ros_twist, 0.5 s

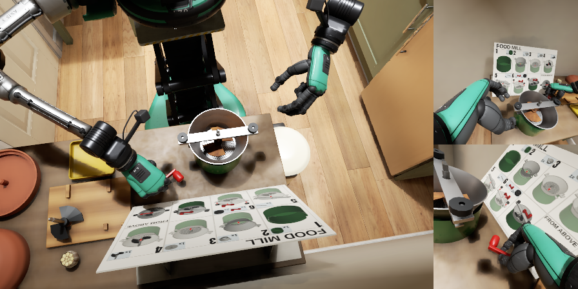R 518 -139 35, -6 20 -98, 87 50 5, 0, tips 15 34 124, 17 51 125, 7 45 63, -10 43 56, -22 41 51. L 435 176 205, 2 -72 -70, -100 -3 0, 44, tips 15 -17 124, 23 -76 125, 6 -76 125, -10 -40 67, -22 -39 59. Base. Camera 736 -51 800, -35 9 -93, 24 97 0

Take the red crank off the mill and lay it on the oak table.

right_twist: {linear: {x: -0.008, y: -0.020, z: 0.003}, angular: {x: 0.00, y: 0.00, z: 0.04}}
right_gripper: {position: 0.000}
right_thumb: {thumb_x: 0.000, thumb_y: 0.000, thumb_z: 0.000}
right_index: {index_x: 0.000, index_y: 0.000, index_z: 0.000}
right_middle: {middle_x: 0.000, middle_y: 0.000, middle_z: 0.000}
right_ring: {ring_x: 0.000, ring_y: 0.000, ring_z: 0.000}
right_little: {little_x: 0.000, little_y: 0.000, little_z: 0.000}
left_twist: {linear: {x: 0.000, y: 0.000, z: 0.000}, angular: {x: 0.00, y: 0.00, z: 0.00}}
left_gripper: {position: 0.044}
left_thumb: {thumb_x: 0.000, thumb_y: 0.000, thumb_z: 0.000}
left_index: {index_x: 0.000, index_y: 0.000, index_z: 0.000}
left_middle: {middle_x: 0.000, middle_y: 0.000, middle_z: 0.000}
left_ring: {ring_x: 0.000, ring_y: 0.000, ring_z: 0.000}
left_little: {little_x: 0.000, little_y: 0.000, little_z: 0.000}
cmd_vel: {linear: {x: 0.000, y: 0.000}, angular: {z: 0.000}}
